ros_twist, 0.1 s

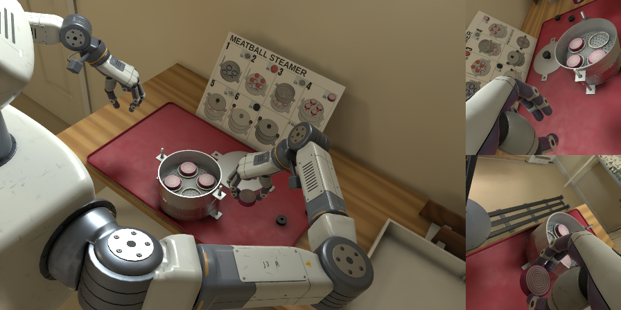R 515 -174 147, 1 0 -100, -46 89 -1, 40, tips 15 19 124, 24 74 125, 6 74 125, -10 40 58, -21 40 52. L 501 235 206, 0 0 -100, -58 82 0, 25, tips 15 -27 125, 24 -67 126, 6 -67 125, -10 -40 66, -21 -39 59. Base. Camera -104 -451 952, 62 34 -71, 58 -80 12

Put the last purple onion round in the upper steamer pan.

right_twist: {linear: {x: -0.064, y: 0.216, z: 0.050}, angular: {x: 0.01, y: 0.00, z: 0.32}}
right_gripper: {position: 0.025}
right_thumb: {thumb_x: 0.000, thumb_y: 0.000, thumb_z: 0.000}
right_index: {index_x: 0.000, index_y: 0.000, index_z: 0.000}
right_middle: {middle_x: 0.000, middle_y: 0.000, middle_z: 0.000}
right_ring: {ring_x: 0.000, ring_y: 0.000, ring_z: 0.000}
right_little: {little_x: 0.000, little_y: 0.000, little_z: 0.000}
left_twist: {linear: {x: 0.000, y: 0.000, z: 0.000}, angular: {x: 0.00, y: 0.00, z: 0.00}}
left_gripper: {position: 0.025}
left_thumb: {thumb_x: 0.000, thumb_y: 0.000, thumb_z: 0.000}
left_index: {index_x: 0.000, index_y: 0.000, index_z: 0.000}
left_middle: {middle_x: 0.000, middle_y: 0.000, middle_z: 0.000}
left_ring: {ring_x: 0.000, ring_y: 0.000, ring_z: 0.000}
left_little: {little_x: 0.000, little_y: 0.000, little_z: 0.000}
cmd_vel: {linear: {x: 0.000, y: 0.000}, angular: {z: 0.00}}
